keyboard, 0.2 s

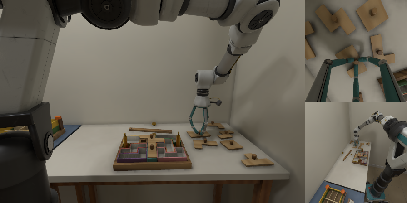R 251 355 748, 0 100 0, -80 0 -61, 16, tips 0 -14 200, 13 8 199, -12 7 200. Base. Camera 382, 0 24 97, 100 1 0

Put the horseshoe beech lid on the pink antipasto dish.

> f1 x16 thumb 0 3 0 index -2 -1 0 middle 3 -2 0
